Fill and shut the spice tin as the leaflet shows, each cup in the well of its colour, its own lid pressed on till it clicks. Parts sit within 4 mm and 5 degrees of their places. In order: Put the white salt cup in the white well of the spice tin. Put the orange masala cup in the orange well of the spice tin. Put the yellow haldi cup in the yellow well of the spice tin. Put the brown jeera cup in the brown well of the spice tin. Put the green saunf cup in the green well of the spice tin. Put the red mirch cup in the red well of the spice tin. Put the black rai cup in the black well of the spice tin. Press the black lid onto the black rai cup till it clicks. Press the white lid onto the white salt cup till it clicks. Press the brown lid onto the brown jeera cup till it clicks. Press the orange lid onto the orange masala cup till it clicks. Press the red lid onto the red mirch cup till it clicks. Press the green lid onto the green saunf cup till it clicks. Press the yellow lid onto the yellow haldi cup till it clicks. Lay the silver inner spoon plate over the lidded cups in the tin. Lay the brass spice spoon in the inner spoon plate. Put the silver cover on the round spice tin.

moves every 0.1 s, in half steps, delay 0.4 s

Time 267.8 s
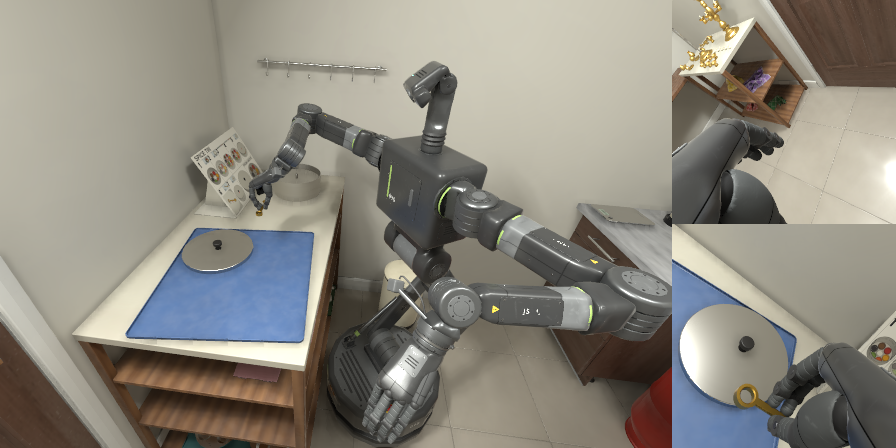C534 R441640487499600500401499515003t514537625i524555625m506556625r490542556l478542551e477585562 L530645323500600500572500570096t515512623i521394624m504394625r487393622l472396602e627596340

R517500619501514498500
R518500617501512498500
R518500615500512500500e609554539
R518500617502514501500e611554533
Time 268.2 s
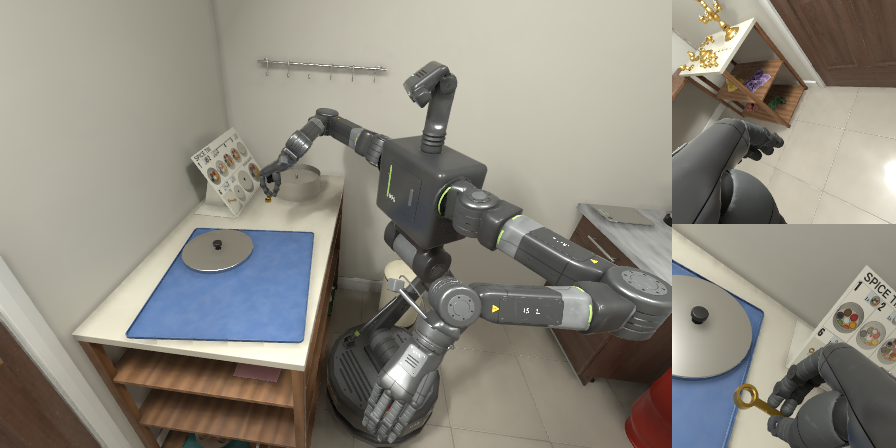C534 R445640507500600500402500522003t514537625i524555625m506556625r490542556l478542551e494593580 L530645323500600500572500570096t515512623i521394624m504394625r487393622l472396602e627596340

R517500616502514501500e601550519
R518500617501514498500e597544511
R518498615501512498500e587540504
R517498616501512498500t500512496r500501500e580534500
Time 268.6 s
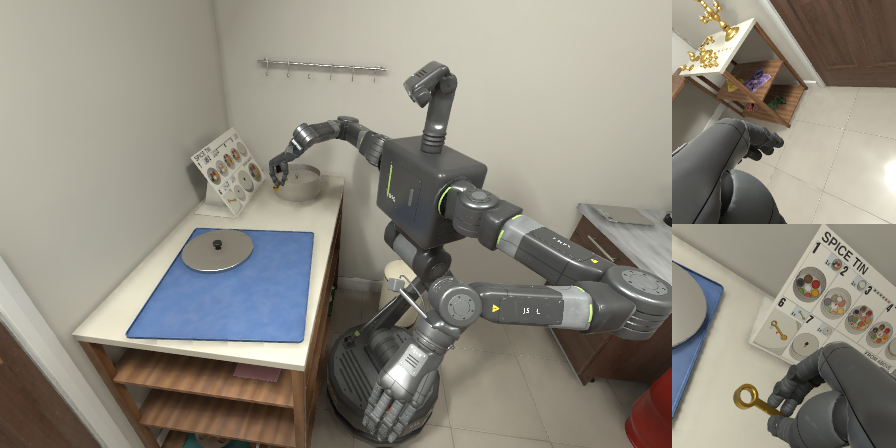C534 R449640534500600499405500532003t514537625i524555625m506556625r490542556l478542551e517603592 L530645323500600500572500570096t515512623i521394624m504394625r487393622l472396602e627596340

R517500616502512501500e574528495
R518498617502514501500e568524493
R520500616500514500500e556518493
R518500617500514500500e545514492
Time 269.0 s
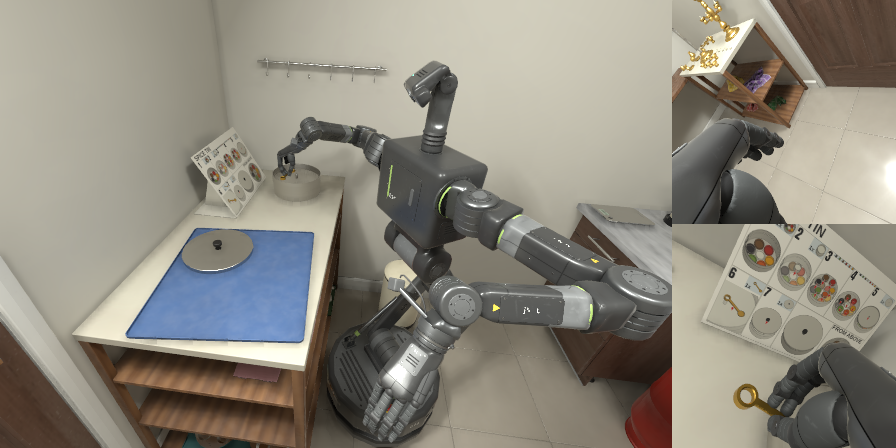C534 R453640554500600499408500539003t514537625i524555625m506556625r490542556l478542551e536612595 L530645323500600500572500570096t515512623i521394624m504394625r487393622l472396602e627596340

R518500617500514500500e539510493
R518502615503512499500e531504494
R515510605503512499500e525504495
R514518592502510501500e516510494
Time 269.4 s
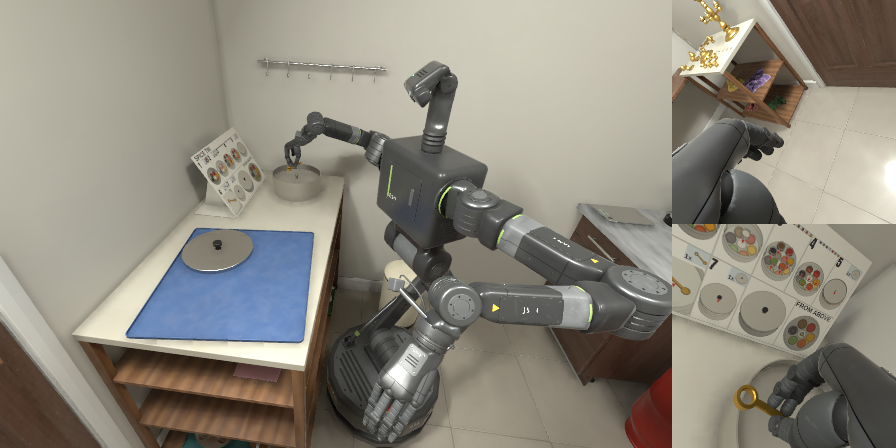C534 R457640578500600500412500547003t513537625i524555625m506556626r490543556l478542551e549617593 L530645323500600500572500570096t515512623i521394624m504394625r487393622l472396602e627596340

R508524562500508500500
R504524532
R499516509
hold
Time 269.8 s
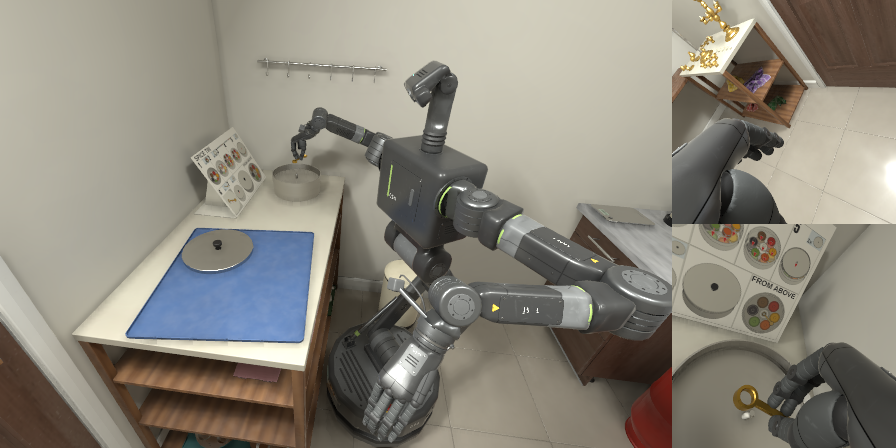C534 R461641604500600500417500555003t513537625i524555625m506556626r490543556l478542551e555618592 L530645323500600500572500570096t515512623i521394624m504394625r487393622l472396602e627596340

hold
R499498497
hold
hold
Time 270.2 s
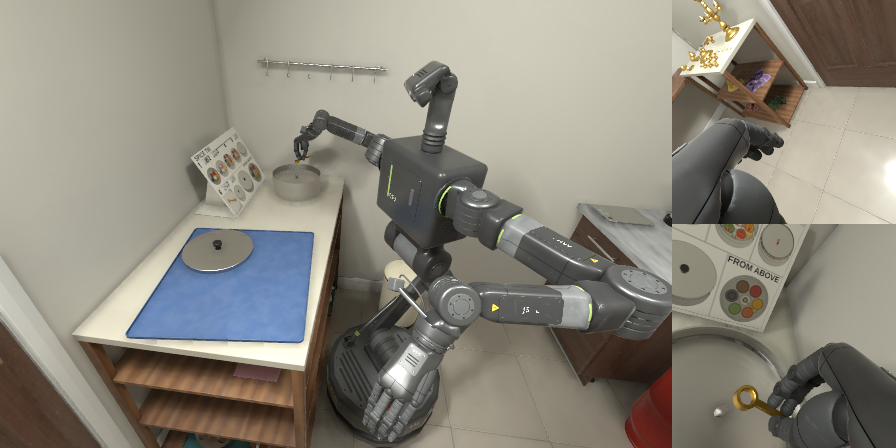C534 R462646613500600499419501558003t513537625i524555625m506556626r490543556l478542551e557620592 L530645323500600500572500570096t515512623i521394624m504394625r487393622l472396602e627596340

hold
R496498495
R497498493
Rt502511496m500494497
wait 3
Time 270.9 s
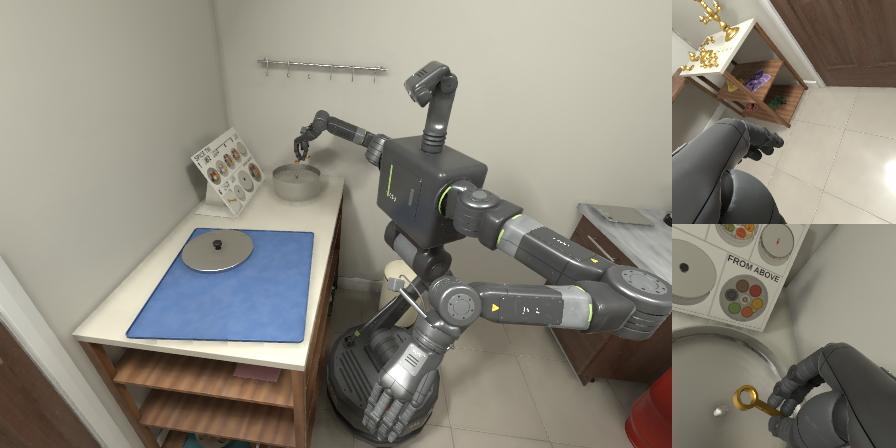C534 R462646612500600500419500558003t513537625i524555625m506556626r490543556l478542551e557620592 L530645323500600500572500570096t515512623i521394624m504394625r487393622l472396602e627596340

R498508499502504501500
R498522499502506501500
R498544499500506500500
R498560499500504500500
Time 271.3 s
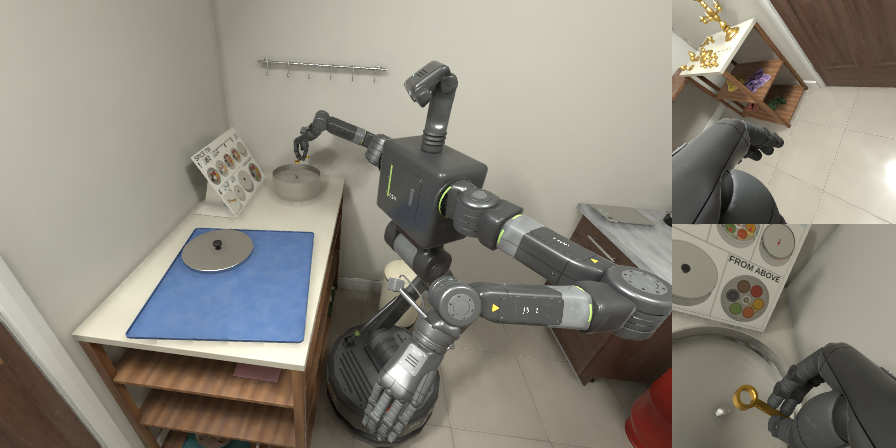C534 R462646612500600500419500558003t514537625i524555625m506556625r490543556l478542551e557620592 L530645323500600500572500570096t515512623i521394624m504394625r487393622l472396602e627596340

R498560499e510518492
R499550497e507516493
R498534499e505516493
R498524499
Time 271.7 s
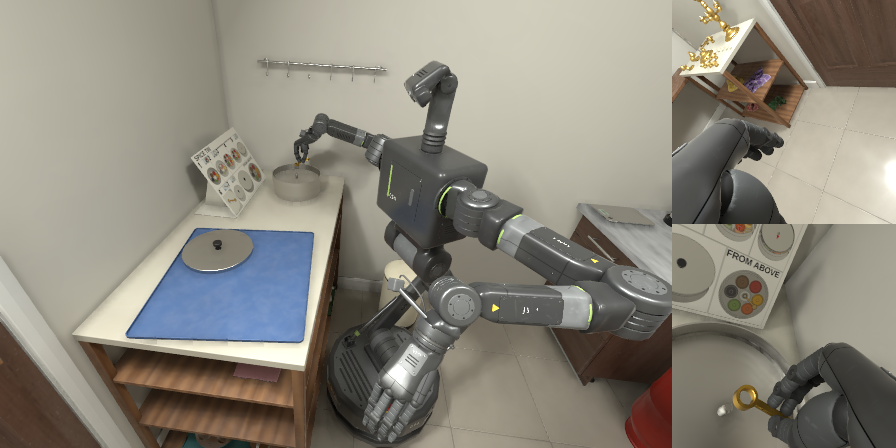C534 R462649612500600500420500560003t514537624i524555625m507556625r490543556l478542551e558621591 L530645323500600500572500570096t515512623i521394624m504394625r487393622l472396602e627596340

R498520499
R499518497
R499516497
R498514499
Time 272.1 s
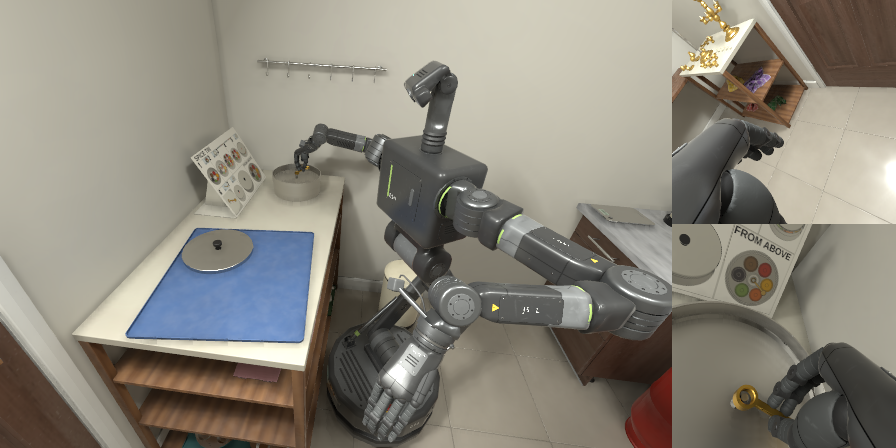C534 R462661612500600500421500561003t514537624i524555625m507556625r490543556l478542551e559623590 L530645323500600500572500570096t515512623i521394624m504394625r487393622l472396602e627596340

hold
hold
hold
Rt501506498i500497499m500497499
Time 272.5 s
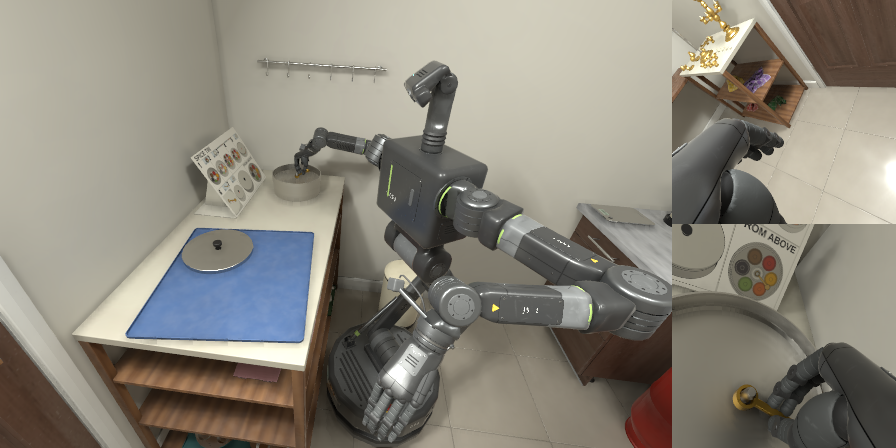C534 R462664612500600500421500561003t514537624i524555625m507556625r490543556l478542551e560625589 L530645323500600500572500570096t515512623i521394624m504394625r487393622l472396602e627596340

Rt500499500i500499500m500499500
Ri500501500m500501500
Rt500499500i499502500m500502500
Rt500498500i500503500m500503500
Rt500497500i500503500m500503500
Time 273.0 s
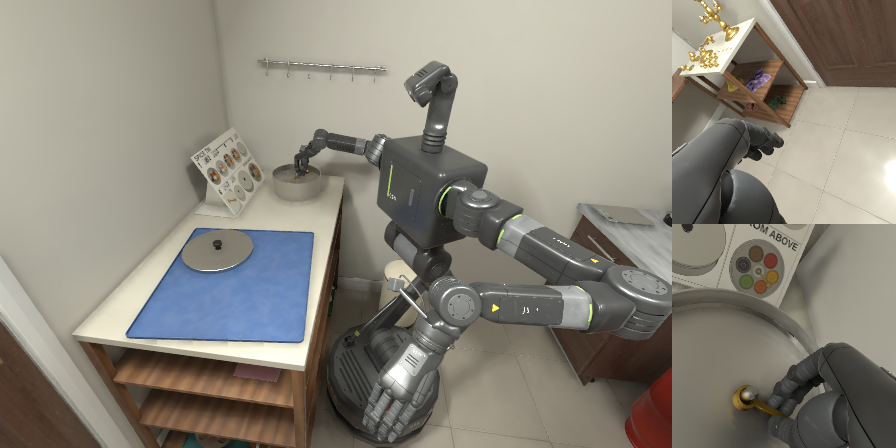C534 R462666612500600500421500561004t514537624i524555625m507556625r490543556l478542551e560625589 L530645323500600500572500570096t515512623i521394624m504394625r487393622l472396602e627596340

Rt501492500i500508500m500508500r500498503l501498502
Ri500509500m500508500r500497504l500499502
Rr500498506l500498505
Ri500503500r500500504
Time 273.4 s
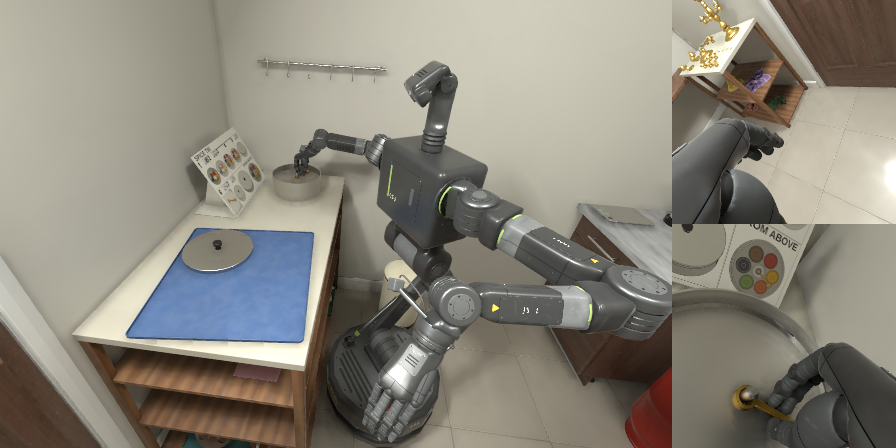C534 R462666612500600500421500561007t514535625i524557626m507558626r490543556l478542551e560625589 L530645323500600500572500570096t515512623i521394624m504394625r487393622l472396602e627596340

Rr500500503
Rr500500502l501500502
Rr500500502
Rr500500502l501500502
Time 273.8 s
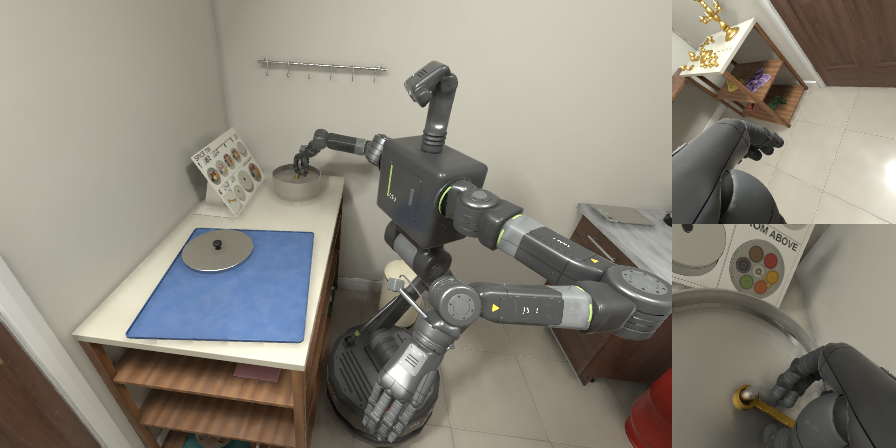C534 R462666612500600500421500561024t515527625i524566626m507566626r490540560l478540554e560625589 L530645323500600500572500570096t515512623i521394624m504394625r487393622l472396602e627596340

Rr500500502l500500502
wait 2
R498488499
R498476499
R498456499
R498444499e494488505
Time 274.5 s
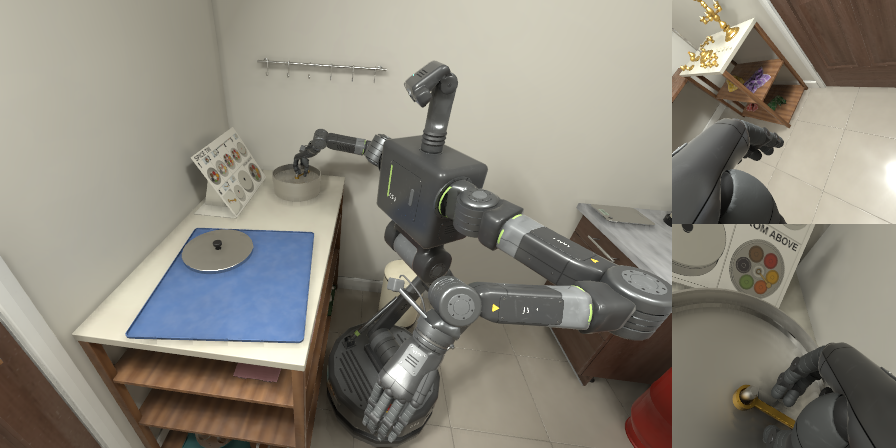C534 R462666612500600500421500561025t515527625i524567626m507567626r490540566l478539559e560625589 L530645323500600500572500570096t515512623i521394624m504394625r487393622l472396602e627596340

R499448497
R499462497
R498480499
hold
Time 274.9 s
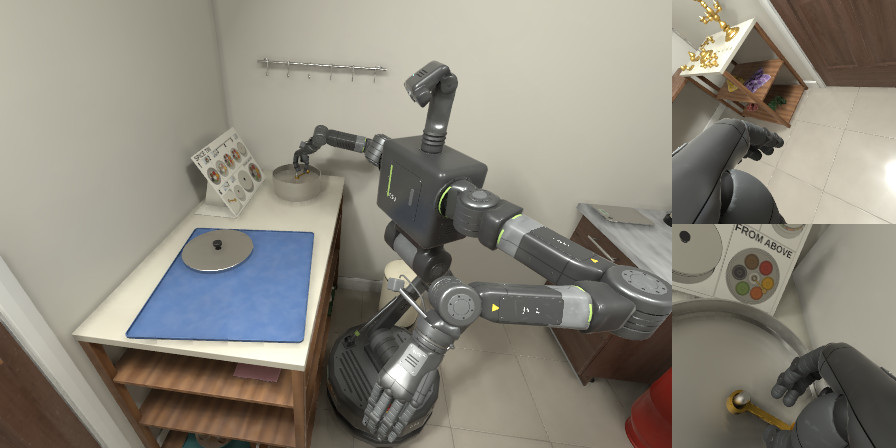C534 R462662612499600500421499561025t515527625i524567626m507567626r490540566l478539559e560623590 L530645323500600500572500570096t515512623i521394624m504394625r487393622l472396602e627596340

hold
hold
R496488492500498500500t500495500i500505500m500505500
R491478482500494500500t500492500i500508500m500509500
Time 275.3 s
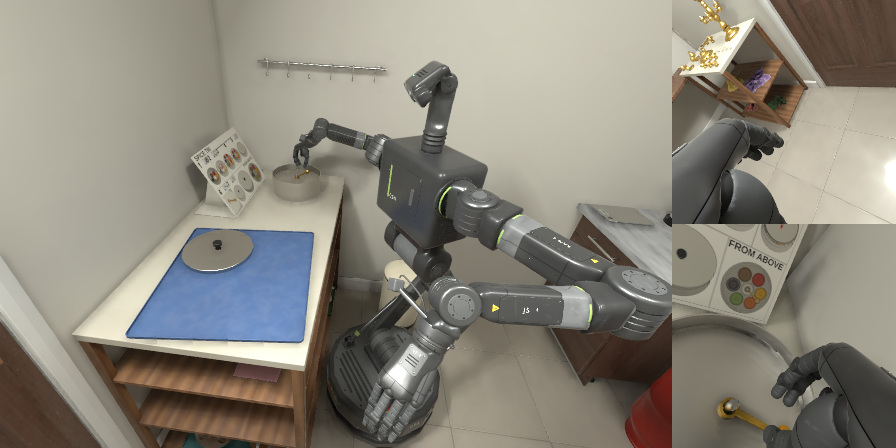C534 R462654612499600500421499561025t515527625i524567626m507567626r490540566l478539559e559622591 L530645323500600500572500570096t515512623i521394624m504394625r487393622l472396602e627596340

R479474454501486498500
R464480426501476498500i500504500e474494506
R453488402500468500500e467496506
R448494393500464500500e461494507
R446498388500462500500e453488509
